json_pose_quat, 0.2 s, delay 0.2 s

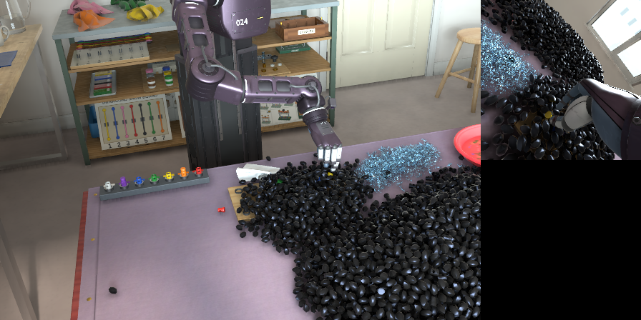R 520 -30 57, 4 -7 -100, 100 -8 5, 7, tips 13 25 105, 13 53 105, 6 37 62, -8 34 56, -18 33 50. Base. Camera 1402 -781 733, -76 42 -49, 52 85 -7
{"arm": {"position": [0.520, -0.030, 0.057], "rotation": [0.038, 0.736, 0.676, -0.008], "gripper": 0.007, "thumb": [0.013, 0.025, 0.105], "index": [0.013, 0.053, 0.105], "middle": [0.006, 0.037, 0.062], "ring": [-0.008, 0.034, 0.056], "little": [-0.018, 0.033, 0.050]}, "base": [0.000, 0.000, 0.000]}

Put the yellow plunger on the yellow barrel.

{"arm": {"position": [0.519, -0.026, 0.044], "rotation": [0.123, 0.657, 0.743, -0.021], "middle": [0.005, 0.037, 0.062], "little": [-0.018, 0.033, 0.049]}}
